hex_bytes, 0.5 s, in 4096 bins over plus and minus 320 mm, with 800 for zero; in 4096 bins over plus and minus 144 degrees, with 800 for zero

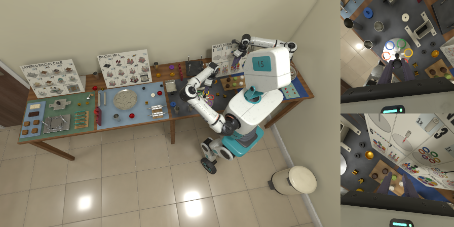R 547 1212 1092, 0 100 0, 76 0 65, 38. L 268 1191 810, 0 100 0, 35 0 94, 30. Base. Camera 2175, -1 89 45, 100 2 0

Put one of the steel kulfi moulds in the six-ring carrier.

800800800800800800B378007FE8087FF803B67D7B800800800
